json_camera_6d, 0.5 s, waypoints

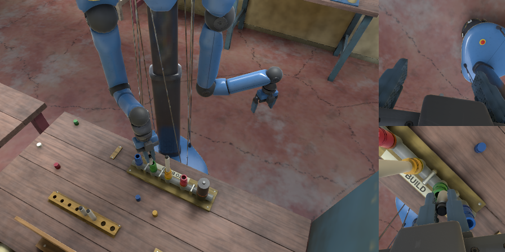R -169 138 1103, 9 78 62, -88 36 -32, 17. L 382 -97 1351, -3 62 79, -94 24 -22, 94. Base. Camera 1135, 3 -61 -79
{"right": {"position": [-0.169, 0.138, 1.103], "rotation": [0.471, 0.514, -0.717, -0.878, 0.355, -0.322], "gripper": 0.017}, "left": {"position": [0.382, -0.097, 1.351], "rotation": [0.328, 0.749, -0.576, -0.944, 0.242, -0.224], "gripper": 0.094}, "base": [0.000, 0.000, 0.000]}

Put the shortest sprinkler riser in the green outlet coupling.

{"right": {"position": [-0.164, 0.134, 1.111], "rotation": [0.471, 0.515, -0.716, -0.877, 0.360, -0.319], "gripper": 0.000}, "left": {"position": [0.382, -0.097, 1.351], "rotation": [0.328, 0.749, -0.575, -0.944, 0.242, -0.224], "gripper": 0.094}, "base": [0.000, 0.000, 0.000]}
